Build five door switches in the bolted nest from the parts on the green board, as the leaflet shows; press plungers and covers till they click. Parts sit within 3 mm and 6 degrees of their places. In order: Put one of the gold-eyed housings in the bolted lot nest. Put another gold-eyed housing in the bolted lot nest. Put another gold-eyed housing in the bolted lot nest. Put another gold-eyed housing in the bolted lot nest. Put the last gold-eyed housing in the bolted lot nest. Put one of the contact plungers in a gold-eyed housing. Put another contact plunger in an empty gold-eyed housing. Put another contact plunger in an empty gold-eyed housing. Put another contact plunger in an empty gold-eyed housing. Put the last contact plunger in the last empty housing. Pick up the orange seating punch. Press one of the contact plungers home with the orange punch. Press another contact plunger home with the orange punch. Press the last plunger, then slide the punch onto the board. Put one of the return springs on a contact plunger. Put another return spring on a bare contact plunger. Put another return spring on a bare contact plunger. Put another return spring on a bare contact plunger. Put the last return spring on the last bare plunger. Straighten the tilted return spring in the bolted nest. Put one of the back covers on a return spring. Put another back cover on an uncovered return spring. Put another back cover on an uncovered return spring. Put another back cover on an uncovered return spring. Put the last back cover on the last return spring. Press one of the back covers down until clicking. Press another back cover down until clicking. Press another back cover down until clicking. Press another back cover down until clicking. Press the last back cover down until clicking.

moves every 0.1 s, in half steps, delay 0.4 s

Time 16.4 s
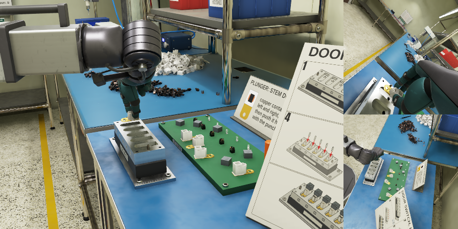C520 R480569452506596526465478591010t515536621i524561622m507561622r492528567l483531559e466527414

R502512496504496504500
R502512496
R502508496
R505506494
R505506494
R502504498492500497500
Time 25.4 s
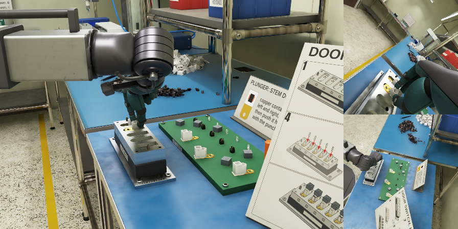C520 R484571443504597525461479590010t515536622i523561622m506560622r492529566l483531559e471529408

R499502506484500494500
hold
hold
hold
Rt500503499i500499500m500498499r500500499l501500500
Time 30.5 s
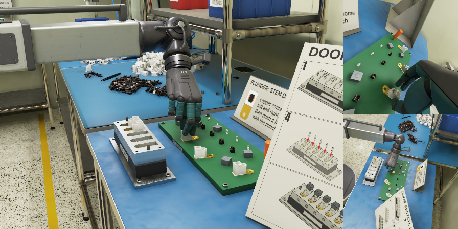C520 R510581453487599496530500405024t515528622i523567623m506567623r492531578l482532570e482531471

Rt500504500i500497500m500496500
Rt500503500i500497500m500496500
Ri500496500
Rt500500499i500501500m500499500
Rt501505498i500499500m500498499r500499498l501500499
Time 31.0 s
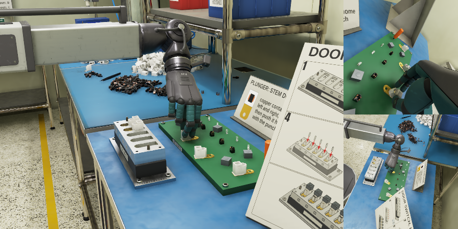C520 R510582453487599496530500405016t515533622i523564623m506563623r492531578l482532570e482532471

Rt501507498i500498500m500497499r500499496l501499496
R500494500l502499496
R500486498500498500500i500497499m500496498r500499496l502499496
R494472495500484500500t500506498m500495498r500499496l501499496
R487462491498466500500i499497499r500499496l501499496
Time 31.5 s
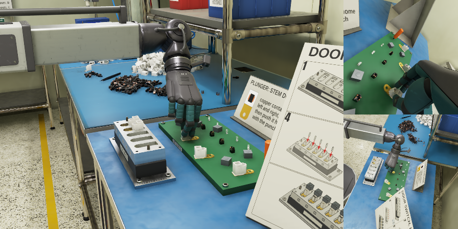C520 R510582453487599496530500405011t515535621i523562623m506560623r492531578l482532570e482532471

R481458488496442498500r500499496l501500497
R479464488496424498500r500499496l501500498
R477470488496416496500
R479472486497414494500m499496499r500499496l500501498
R479474486497414494500
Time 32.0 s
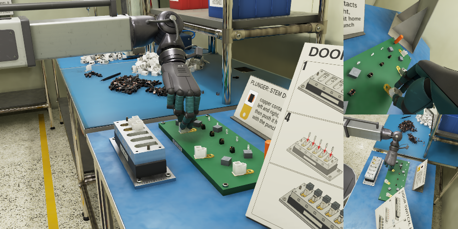C520 R508576452488599493545499411010t516536621i523561622m507560622r492530572l483530563e478528469

R479478488499414494500
R479478488501414494500
R479478486503414494500r499501498
R481480484503414492500
R482482482503414492500
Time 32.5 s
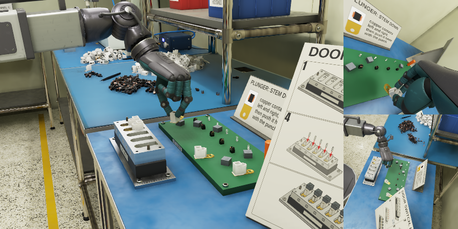C520 R503568448501599484594494466010t515536621i523561622m506560623r492528567l483531559e455522455

R480484482505414494500
R480486482507414495500
R480490480507412495500
R480496478508412497500
R478506478508412499500
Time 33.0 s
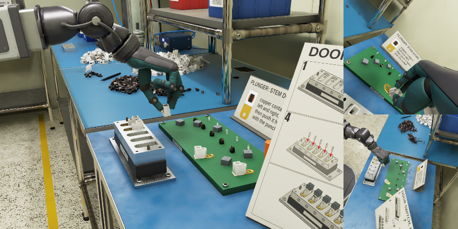C520 R498563445516598491590489541010t515536621i523561622m506560623r492529567l483531559e442519432

R480514480508412501500
R480520480508412501500
R480524480508414503500
R480526480508418503500
R484526482506428505500
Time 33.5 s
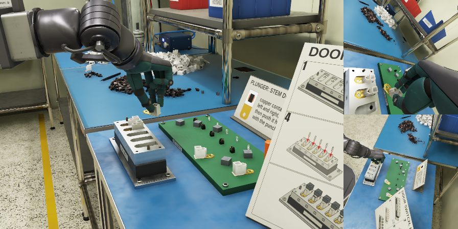C520 R492562441520597510535483592010t515536621i523561622m506560623r492529567l483531559e449520411

R491518489504454504500
R496508496t499506498r500501497
hold
R500500500500498502500
R502500500
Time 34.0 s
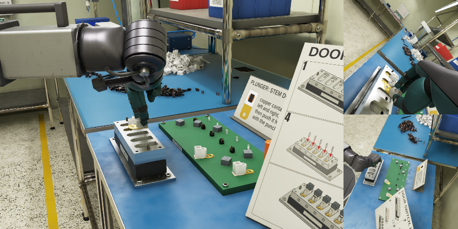C520 R486568437508596525468478592010t515536621i523561622m506560623r492529567l483531559e469526402

hold
hold
hold
R502506500498494500500
R502512500498488498500
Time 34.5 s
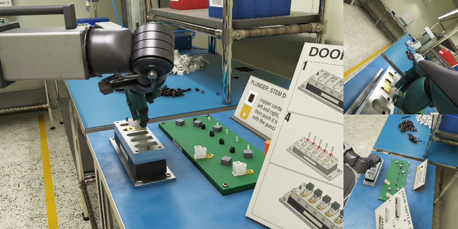C520 R486569436506596526465478591010t515536621i523561622m506560623r492530566l483531558e472527402

R504512498
R502508496500496500500
R503506494
R502504496498500500500
R502504500492500497500
R500504504484500494500
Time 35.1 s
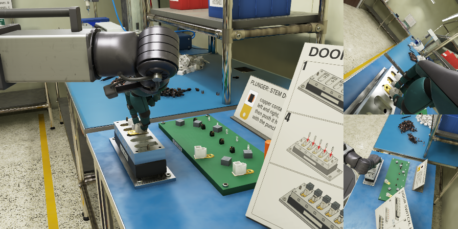C520 R486571436505597525460479589010t515536621i523561622m506560623r492530566l483531558e473528402

R499506508481500492500
R499506508479500492500
R499504508481500492500
R499502506484500494500
R500502502
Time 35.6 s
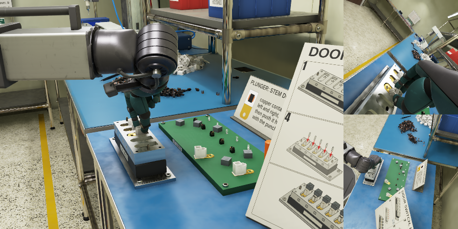C520 R486572436507598518459486590010t515536621i523561622m506560623r492530566l483531558e473527404

hold
hold
hold
hold
R502502500
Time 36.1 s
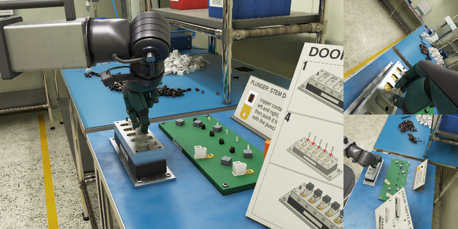C520 R486573437512599506459500591010t515536621i523561622m506560623r492530566l483531558e470524410

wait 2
R502502500t500503499i500499500m500498499r500500499
Rt499500500i500501500m500500499r500500501l500500501
Rt500499500m500501500r499500500l500500499
Ri500501500r500500499l500500499
Rt500499500i500501500m500501500r500500499l501500500
Rt500499500i500502500m500501500
R502498500t500499500i500501500m500501500l500500501
R502494500t500498500m500502500r500500501l500500502
R502488500m500502500r500501506l500500505
R500482500t501498500r499501507l500500504
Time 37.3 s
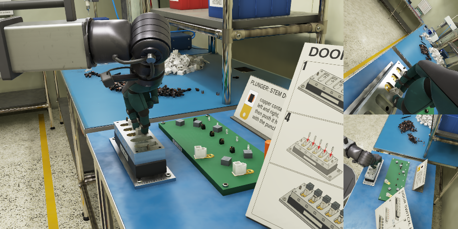C520 R486573437512599506459499591013t514534622i523563622m506562623r492529566l483531558e470524410

R508480499500520500500t501496500i501503500m500504500r499501507l500501508
R520484496500554500500r499501506l500501507
R531490495500578500500
R533494493500588500500r500501502l500501504
R533500493500590498500r500500501
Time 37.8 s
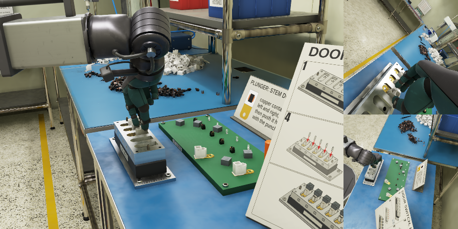C520 R486570437512599506459499591018t515532622i523564622m506564623r492530572l482531562e470522410

R531504495498590498500
R529506495498590498500
R529504495498588498500
R527506495500588498500
R526506497498590498500
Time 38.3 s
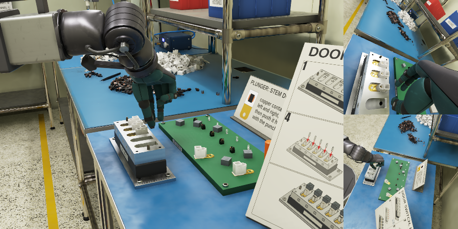C520 R493569435512599497529500596024t515529622i524567622m506567623r491532578l482532570e460520409

R526508497498590498500
R528508497498588498500
R529508495498588498500
R527508495496590498500
R527508495496590500500
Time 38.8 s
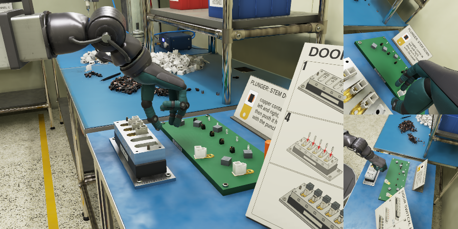C520 R500570433505599488589501546024t515529622i524567622m506567623r491531579l482532570e450521419

R529508493498590500500
R531508493498590500500
R531510493496590500500
R531512491496590502500
R531512491498588502500
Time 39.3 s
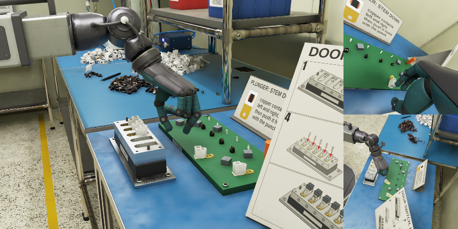C520 R506572432495599488595501469024t515529622i524567622m506567623r491531579l482532570e455523436

R533514491498588502500
R531518491498586502500
R525516492498566502500
R513510495500532502500
R504504498500508502500
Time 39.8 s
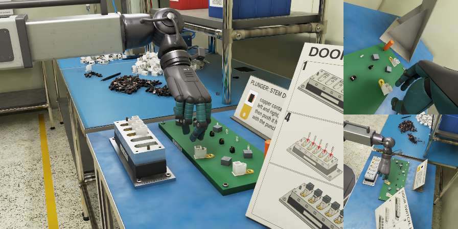C520 R513575430488599495544501410024t515529622i524567622m506567623r491531579l482532570e477525449

hold
hold
R500500500500500500500
hold
R500506498500502500500
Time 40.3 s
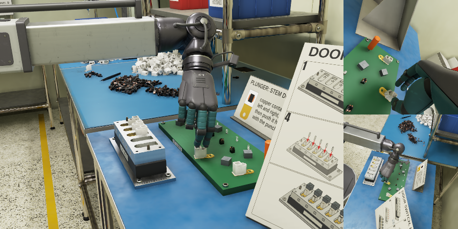C520 R517577429486599499508500400024t515529622i524567622m506567623r491531579l482532570e494528451

R502514498
R502518498
R500518500
R500516500
R500512500
R500508500
R500506500t500501500i500502500m500498500
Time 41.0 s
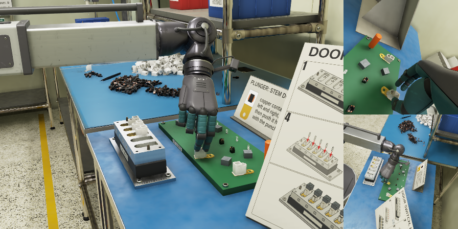C520 R517580429486599499507500400024t515529622i524567622m506567623r491531579l482532570e494530451

Rt500504500i500498500m500495500
Ri500494500
Rt500504500i500492500m500495500
Rt500503500i500498500m500496500
Rt500503501i500498500
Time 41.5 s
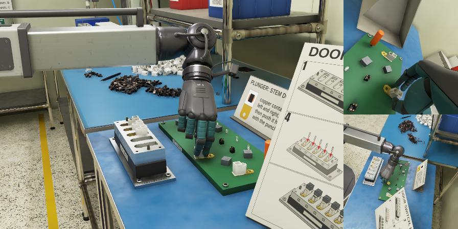C520 R517583429486599499507500400023t515529622i524568622m506566623r491531579l482532570e494532451

Rt500503499i499500500m500498499r500500498
Rt500507497i499497499m500496498r500499496l501499497
Rt500506497l501499496
R502494498t500506498i500496499m500496499r500499496
R500486498500498500500r500499496l501499496
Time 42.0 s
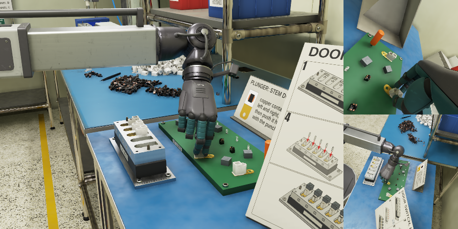C520 R517583429486599499507500400012t515534622i524561623m506560623r491531579l482532570e494532451

R492474499500482500500m500496499r500499496l501500496
R482466500498462500500r500499496l501500496
R476466502496438498500r500499496l501500497
R474474503494420495500t500507498r500499496l501500497
R474480503494410495500r500499496
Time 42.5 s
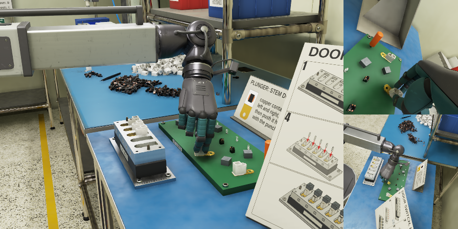C520 R517581429486599499509500400010t515535621i524560622m506559623r491530573l483531564e494531451

R476482502496408496500
R478484500496408496500
R478486500497408494500r500500497
R478486500499408494500
R476488498501408492500
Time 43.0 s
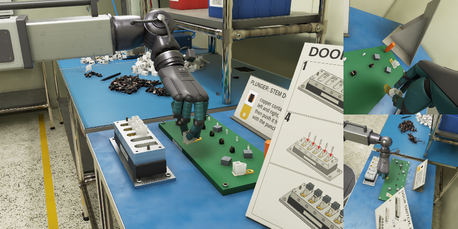C520 R510573429492599488567496426010t515535621i524560622m506559623r492528568l483531559e472526448

R478488498503410492500
R478490496503410494500
R478490496505408494500
R478492494505408494500
R478494496507408495500
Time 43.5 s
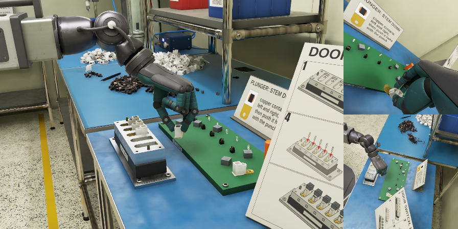C520 R505570429509598485600490499010t515535621i524560622m506559623r492528567l483531558e450524431

R478496496509408495500
R478500496508408497500
R478502496508408499500
R478504496508408501500
R476506496508408503500
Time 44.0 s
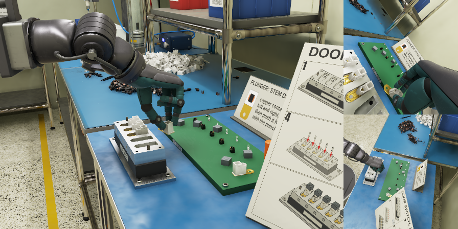C520 R499568429521598500569486571010t515535621i524560622m506559623r492528567l483531558e447523410

R474506498508410503500
R474506498508416505500
R482504498506446505500t501506498m500495498r500501498
R494502499502478504500
hold
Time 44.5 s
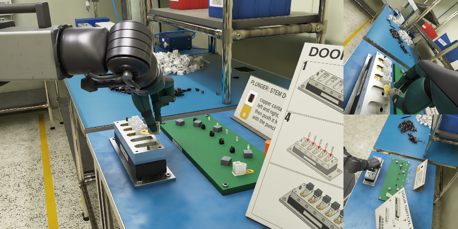C520 R492568429515597520495481598010t515535621i524560622m506559623r492528567l483531558e463525396

hold
R502506500498496502500
R502512500496492504500
R502512498
R502508496
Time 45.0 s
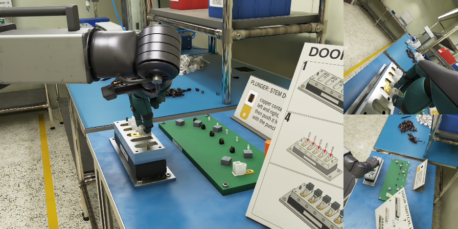C520 R488569429506596526465478591010t516535621i524560622m507559623r492529566l483531558e474527395

R503504494
R504504496498500498500
R502506500492500497500
R500506504486500495500
R499504506481500492500
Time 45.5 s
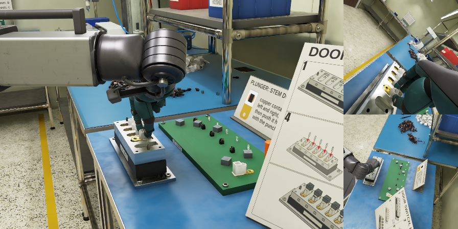C520 R489571428504597524462479590010t516535621i524560622m507559623r492529566l483531558e476528396

R499504508479500492500
R497504508480500494500
R499504506484500494500
hold
R502500500496500498500
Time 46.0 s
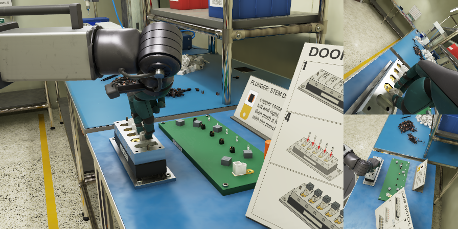C520 R489572429508599514461490592010t516535621i524560622m507559623r492529566l483531558e475527399

hold
hold
Rt501505499i499499500m499497499
Rt500502500i500499500m500499500r500500499
Rt500499500i501500500m500501500r500500499l500500499
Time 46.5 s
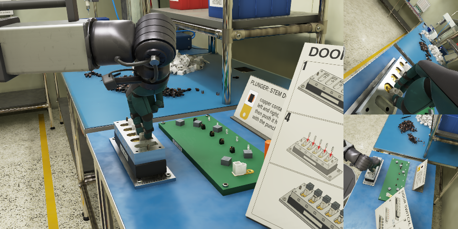C520 R488573429512599504461500592010t516535621i524560622m507559623r492529566l483531558e472524404

R502502500i501500500r499500500l499500500
Rt500499500i500502500m500501500r499500500l500500501
Rt500499500r501500500l501500501
Rt500498500m500501500r501500500l501500500
hold
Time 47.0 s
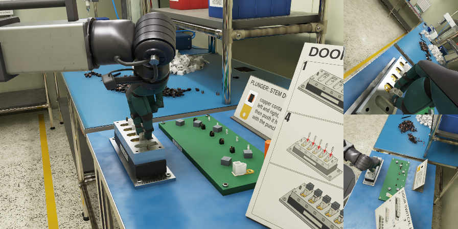C520 R488573429512599504461500592012t516534622i525561623m507560623r492529566l483531558e472524404

Ri500499500
Ri500498500m500501500l500500501
Ri500499500m500502500r499500503l500500502
R500496500i500501500m500503500r499500504l500500506
R500490500l500500506
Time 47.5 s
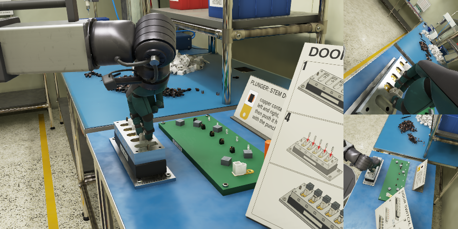C520 R488573429512599504461500592016t516532622i524563623m507561623r493529567l483531558e472524405

R502484500r500502504l500501506
R504480498500506500500t499498500i499503500m500501500r500502504l499501505
R519476494500534500500t499496500i499504500m500503499r500501503l499501505
R535476487500564500500r499501503l500500504
R544484482500580500500t500498500m500502500l500501502
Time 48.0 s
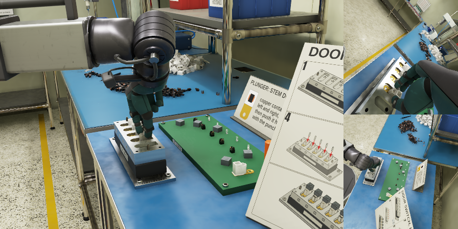C520 R488572429512599504461500592017t516532622i524563623m507564623r492529572l483531563e472523405

R546494482500586500500r500500502l500501502
R546502482500586498500r500500501l500501502
R546504484500586498500
R542506484500586498500
R540508486498586498500
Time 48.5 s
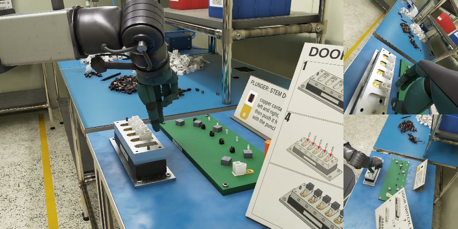C520 R495567426512599499506500600024t515528622i523567623m507567623r491532577l482532569e468519402

R539508488498586498500
R539510488498586498500
R539510488498586498500
R540510486496584498500
R540510486496586498500
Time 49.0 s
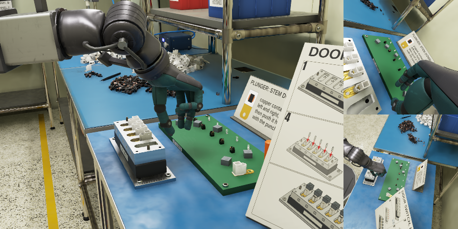C520 R506568422507599491573501568024t515528622i523567623m507568623r491532578l482532570e461520405

R540510486496586498500
R540510486496586500500
R542510484496586500500
R544512484498586500500
R544514484498586500500
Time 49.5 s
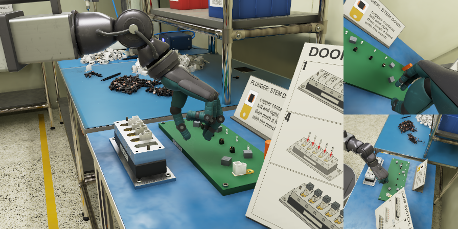C520 R515571418499599488600501498024t515528622i523567623m507568623r491532578l482532570e463522418

R546514480496586502500
R548514478496584502500
R546518482498576502500
R540520484498564502500
R525514490498538502500
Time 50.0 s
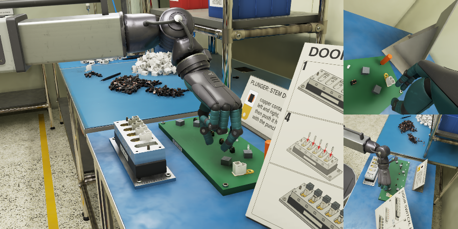C520 R525573414490599492570501429024t515528622i523567623m507568623r491532578l482532570e481524430

R510506497498514500500
hold
hold
hold
hold
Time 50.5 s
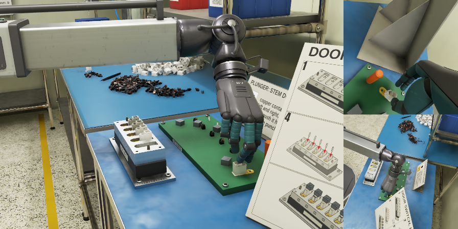C520 R534577410486599497525501403024t515528622i523567623m507568623r491532578l482532570e506527434

R500508500
R500514498
R500518498
R500518500
R500516500
R500512500
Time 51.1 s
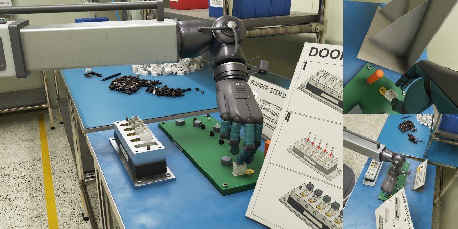C520 R534578410487599497525500403024t515528622i523567623m507568623r491532578l482532570e506528435

R500508500
R502506500t500501500m500498500
Rt500504500i500497500m500495500
Rm500495500
Rt500504500i500497500m500495500
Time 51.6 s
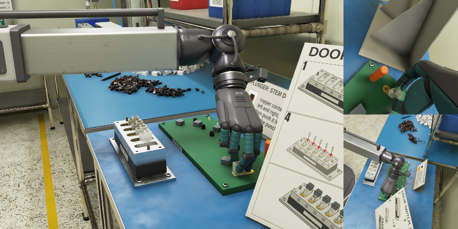C520 R534582410487599497525500403024t515528622i523567623m507568623r491532578l482532570e506532434

Rt500504500i500497500m500496500
Rt500504500i500497500
Rt500501500i500498500m500499500
Rt500503499m499497499r500499498l501500499
R500498500t500506497i500498499m499496498r500499496l501499496
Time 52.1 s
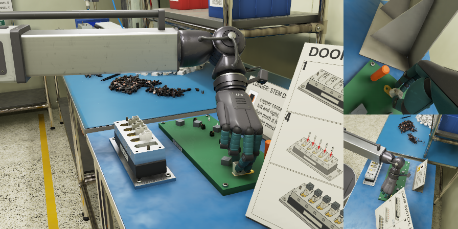C520 R534583410487599497525500403015t515532622i523563623m507561623r491532578l482532570e506532434

R500494500t500506498l502499496
R498488500500496500500t500507498i500497499m500495498r500499496l502499496
R485474505500482500500t500506499r500499496l502500496
R471464509498464500500r500499496l501499496
R461464512496440498500t500506498m500496499r500499496l501500497
